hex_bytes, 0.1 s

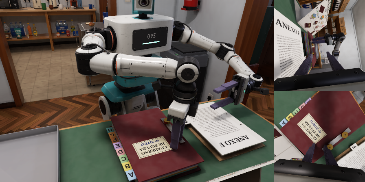R 143 460 500, -1 100 0, 46 0 89, 37. L 328 397 678, -85 5 -52, -4 -100 -2, 64. Base. Camera 536, 1 48 88, 100 -2 0

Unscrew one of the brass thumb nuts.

7C98397FF800800800B468008008008008008007F1800800800
